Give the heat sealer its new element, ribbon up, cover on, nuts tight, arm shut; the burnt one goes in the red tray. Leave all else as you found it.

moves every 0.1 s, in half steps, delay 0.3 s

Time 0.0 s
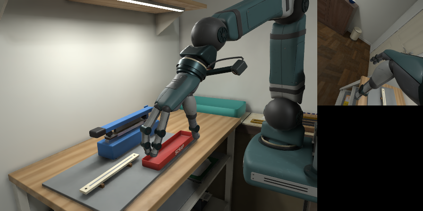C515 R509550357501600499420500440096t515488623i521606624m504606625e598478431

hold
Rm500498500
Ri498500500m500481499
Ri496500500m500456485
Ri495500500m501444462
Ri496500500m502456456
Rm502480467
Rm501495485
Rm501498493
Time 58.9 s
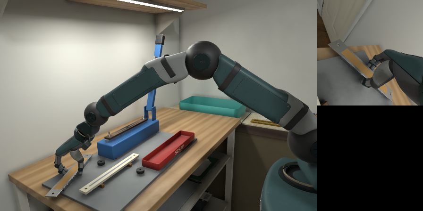C515 R424604423501600509401500513040t515519624i523573625m507575626e530513399

R508456514500502504500t501514498i500491499m500494498
R528444534502508511500t501517497i500490499m500492498
R545442557505512516500t500498500i500501500m500500501
R553442571507512519500t499491502i500502501m500501502
R554444572507514519500t499489502
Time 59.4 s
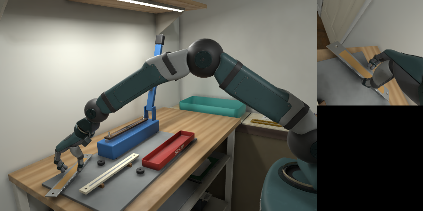C515 R425599424500600510401499514036t516524624i523574625m507575625e532510399

R554446572506514517500
R556450576507516515500
R556458580504516510500
R557468582502516503500
R558476586500516496500
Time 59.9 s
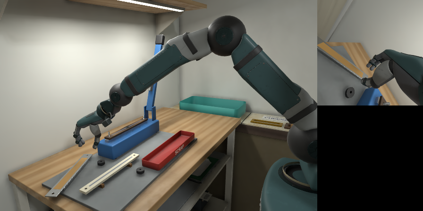C515 R437584441485598515405482524037t515521624i523573625m507573626e546497401

R559486588496518490500
R558496591491518485500
R557502589488518481500
R557506589487518480500
R552510581487516482500
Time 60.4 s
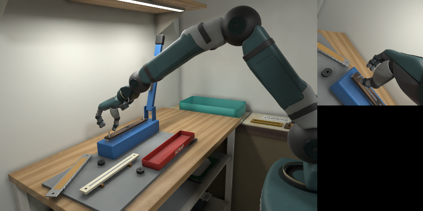C515 R451577462486597518410480538037t515521624i523573625m507573626e555492405

R535518556490512487500
R519522531496506493500
R509516511
hold
R501500502
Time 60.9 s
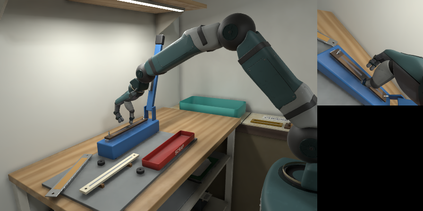C515 R465579481503600508415498552037t515521624i523573625m507573626e555496414

hold
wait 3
R500512500
R500522500499500498500
R500526500
R501522502t500506500i500494500m500494500
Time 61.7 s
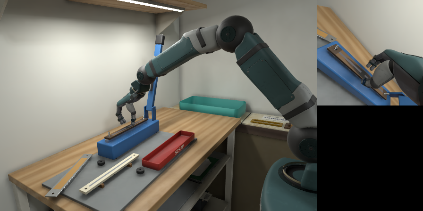C515 R466581483504600508415499553037t515521624i523573625m507573626e554497415

R501514502i500489500
R500506500i500495500m500494499
Rt500505500i500494500m500494500
Rt500505499i500497499m500497499
Rt501517495i499490497m499492497
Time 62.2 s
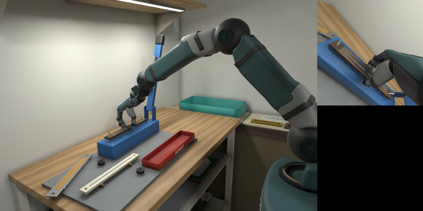C515 R466586483505600508415500553029t515524624i524568626m507569626e553498416

Rt503528490i498485495m499487494
Rt503531488i498484495m499486494
Rt504531488i498483495m499485494
Ri498483494
R500496500
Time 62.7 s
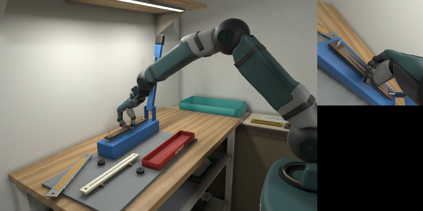C515 R466586483505600507415500553022t515528624i524565625m506565625e553498416

R500482500
R500466500
R500458500
R500460500
R500474500
hold
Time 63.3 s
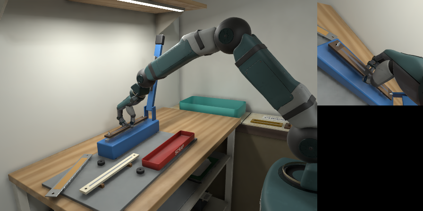C515 R466583483505600508415500553022t515528624i524564625m506565625e554498416

hold
hold
R519502493t503527490i497485495m500487495
R543502483503500501500t502524492i497487496m500489496
R569502471504500502500t502521493i498488496m500490496
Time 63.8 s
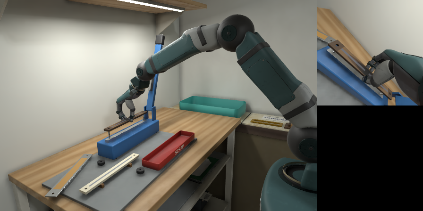C515 R466578483505600507415500553022t515528624i525564625m506565625e555496415

R586504464506502501500t502520494i498489496m499491496
R594512461506502501500t502518495i499489497
R595518460m500492497
R594528461504502500500t502517495i499490497
R590536463504504500500
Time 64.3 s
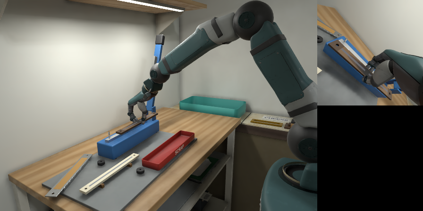C515 R481579477504599511415497553022t515527624i524565625m506565625e564489409

R587540465503504501500i498491497m499493497
R582540469503504501500t502517495
R561536477502502499500
R537532487502502499500
R514520496
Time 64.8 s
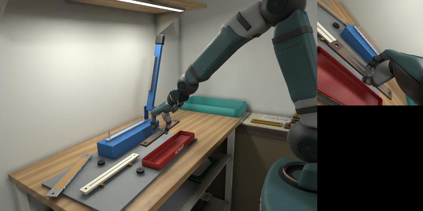C515 R504587467503599515417494555023t515527624i524564625m507565625e578482399

hold
R500498500499500498500
hold
hold
R500500500
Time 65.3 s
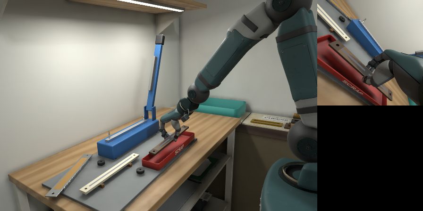C515 R511593464503599516418493556023t515527624i523564625m506565625e580481398

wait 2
R500508500t501516496m500494498
R500518500502498499500
R500526500
R500526500502498499500
R499522498
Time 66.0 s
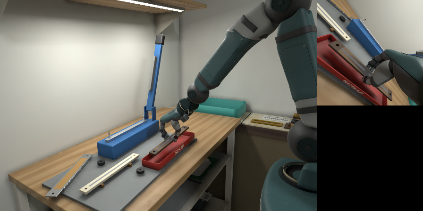C515 R511594464504599516417494556023t515527624i523564625m506565625e580481398

R499520498t501512497i499494498m500495498
R500512500t500504499i500498499m500498499
R502506499t500499500i500501500m500501500
Rt500497500i500503500m500503500
hold
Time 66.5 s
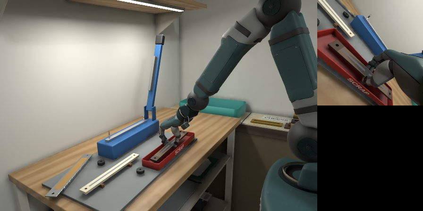C515 R511600464504599517417494555023t515526624i523565625m507565625e576483402

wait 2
Rm500502500
hold
R498498501500498500500t500496500i500505500m500506500
R496480498t500497500m500507500
R488462488500498504500m500507501
R464464464501498513500m500503500
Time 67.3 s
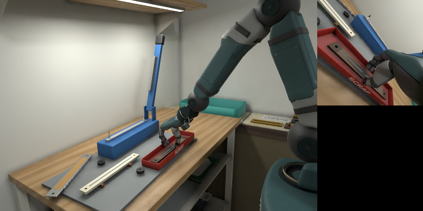C515 R511600464504598517417494555029t515524624i523568625m507568625e576483402

R438478442499496522500m500499500
R422488431499494524500
R418490428495494526500
R419492425491494524500
R416494425488494519500
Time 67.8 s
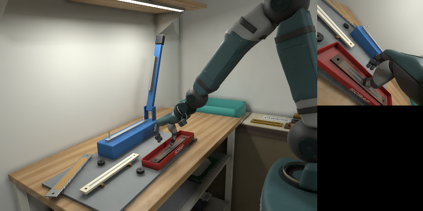C515 R504594458495598517416487553038t514521624i523573625m507575625e578481397

R414498426483494510500
R414500426479494504500
R414504426476496496500
R413506427474498492500
R414506429474500488500
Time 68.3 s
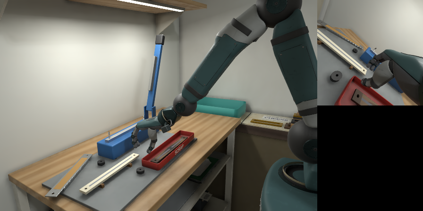C515 R482592439478597508417477550037t514521624i523573625m507573625e572483395

R419508433476500484500
R441516450484500489500
R467524469491500494500
R487516487
R495506496
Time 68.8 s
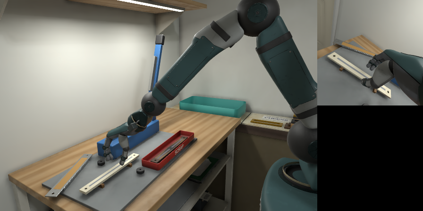C515 R461593421486598487415495552037t515521624i523573625m507573625e559488394

hold
R502500499
hold
hold
hold
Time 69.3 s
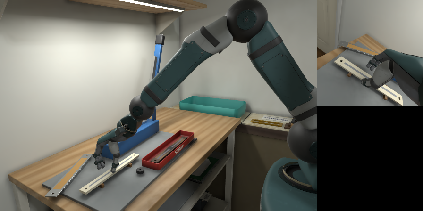C515 R456597417489598483415500552037t515521624i523573625m507573625e554490394

R500510500
R502522499
R502526499
R502522499t501506500i501495500m500495500
R500514500t501502500i501500500m499500500
R500508500t501506500i500498500m500498500
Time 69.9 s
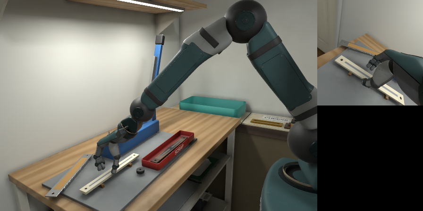C515 R456599417489598483415500552037t515521624i523573625m507573625e553491395

Rt500504500i500495500m500496500
Ri500495500m500496500
Rt500504500i500495500m500496500
Rt500499500i500501500m500495500
Ri500501500
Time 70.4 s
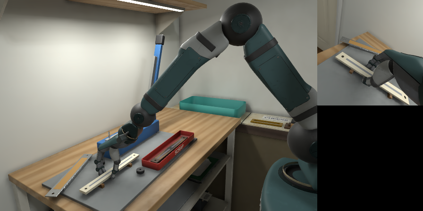C515 R457602417489598483415500552029t515526624i524570625m506570625e551492395

Rt500504499i499497499m500500499
Rt501510498i499495499m500499499
Rt501514497i499493499m500498499
R500496500t501511498m500496499
R500480500
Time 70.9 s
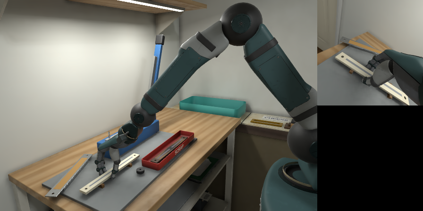C515 R457602417489598483415500552026t515525625i524567625m506566625e551492395

R501462506
R503448528503502498500
R505444553505502497500
R506442574509502495500
R507442585510502494500
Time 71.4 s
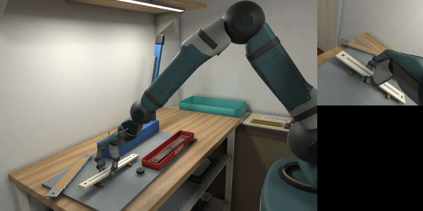C515 R457598417489598483415500552024t515528624i524566626m507567625e553491395

R508442589510500494500
R507446592511500495500
R509452595511500495500
R511460601510500494500
R510470604512500493500
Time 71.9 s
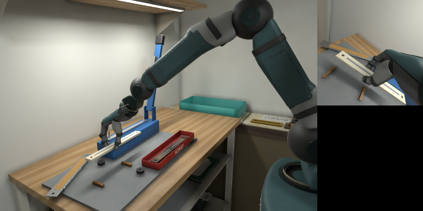C515 R458584435493599490415500553024t515528625i524566626m507567625e559488398

R510478604512500493500
R510484604511498491500
R511488599509498492500
R508500575509498495500
R507508545
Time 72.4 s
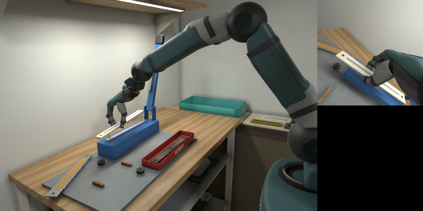C515 R460574461499600500415499553024t515528625i524566626m507567625e558491405

R504508521
hold
R502500503500500500500
hold
hold
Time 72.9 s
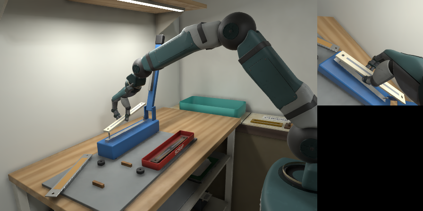C515 R462574477503600505415500552024t515528625i524566626m507567625e555495412

hold
hold
R494502490501498502500
R488504481502498503500
R492512484502498503500
R498520497
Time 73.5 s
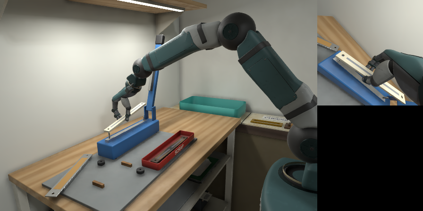C515 R462574477503600505415500552024t515528625i524566626m507567625e555495412

R501524502
R502522503
R506508506500502500500
R507494512
R508488514500502500500
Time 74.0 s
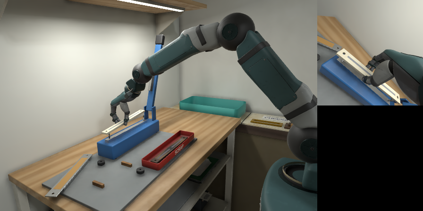C515 R461579475501600506414498551024t515528625i524566626m507567625e554495412

R507488512500502500500
hold
hold
hold
hold
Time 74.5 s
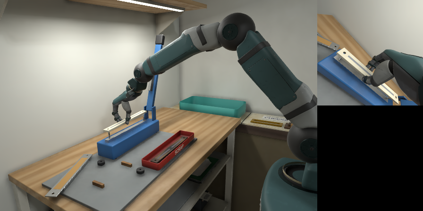C515 R462578477501600506415498553024t515528625i524566626m507567625e555495413

hold
R503502501502500503500
R504504500503500505500
R504504500
R502506499
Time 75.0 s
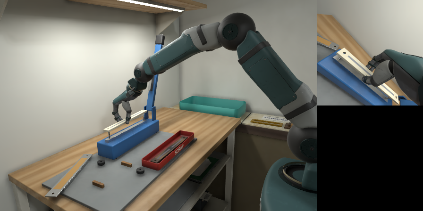C515 R462578478501600507415498553024t515528625i524566626m507567625e555495413

R498506501
R500506500
R500506500
R500506500
R501506502
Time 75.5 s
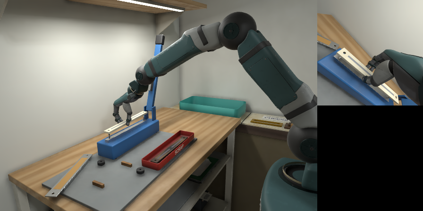C515 R462579477499600508415495553024t515528625i524566626m507567625e555495412

R501508502
R500508500
R500508500
hold
R503504501
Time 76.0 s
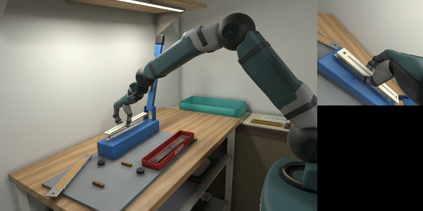C515 R463581478499600508415495553024t515528625i524566626m507567625e555495413

hold
R500500500
hold
hold
hold
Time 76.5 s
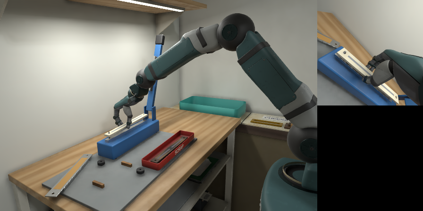C515 R463582477499600508415495553024t515528625i524566626m507567625e554496413

R501508502
R501516502
R500520500
R500516500t501507499i500495499
R500510500t500502500i500498500m500499500
Rt500499500i500501500m500501500
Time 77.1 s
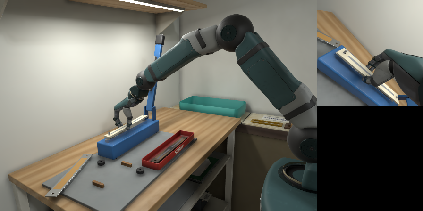C515 R463585478499600508415495553024t515528625i524566626m507567625e554496413

R502502499t500497500i500504500m500504500
Rt500495500i500506500m500506500
Rt500493500i500507500m500507500
Rt500495500i500505500m500503500
Ri500502500
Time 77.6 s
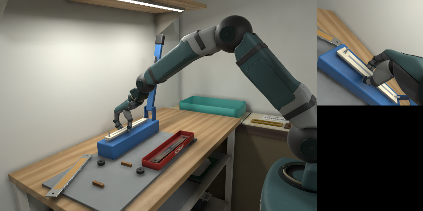C515 R463587477499600508415495553028t515525625i524568626m507569625e553497414

R500494500t500496500i500504500m500503500
R498474497501498502500
R488460484503496505500
R469464453509490511500
R451480424512484516500
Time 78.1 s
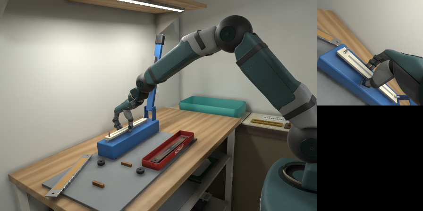C515 R463586477499600508415495553041t515519625i524575626m507575625e553497414

R443488411513480518500
R440494410511480514500
R438502411506480510500
R437512409503480505500
R438524411501480497500
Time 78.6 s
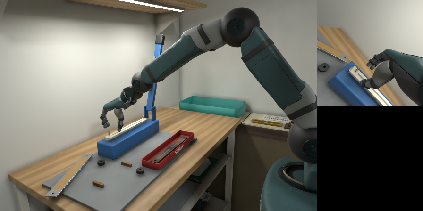C515 R452579462486598516411481541045t515517625i524577626m507577626e555493407

R439534416496482490500
R438544418495482484500
R439548420494484478500
R441550423493484476500
R448548431495486480500
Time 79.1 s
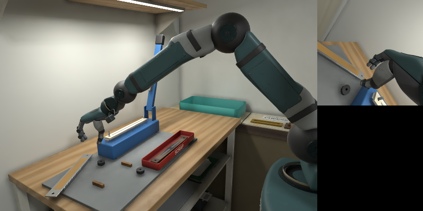C515 R436584441486598514405482525045t515517625i524577626m507577626e547496402

R465544451496490486500
R483534473
R494520490
R498506497500500500500
hold
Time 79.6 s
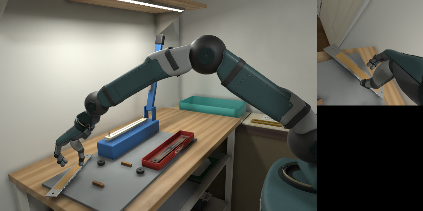C515 R425597424501600509401500514045t515517625i524577626m507577626e532509399

hold
hold
R502510499
R501522497500498500500
R501528497
R502522499t500507500i500493500m500494500
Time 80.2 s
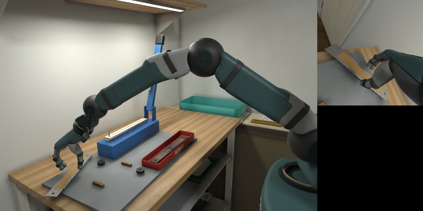C515 R424598424501600509401500514045t515517625i524577626m507577626e531511399

R502514499
Rt500507500
R500502500t500506500i500494500m500494500
Rt500503499i500497499m500499499
Rt500506498i499495499m499497499
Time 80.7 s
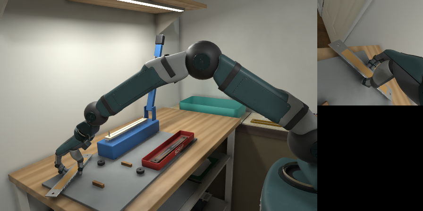C515 R424604423501600509401500513035t515522625i524572626m507572626e530513399

Rt501510497i499494498m499496498
hold
Rm500495499
hold
hold
R501480502
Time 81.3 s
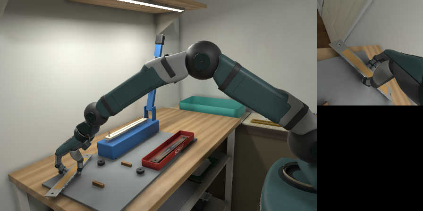C515 R424604423501600509401500513032t515524624i524571625m506571625e530513399

R503456505500500500500
R509428515500502500500
R518414526500504500500
R524402535500506500500
R528398537500508500500
R529402543500508500500
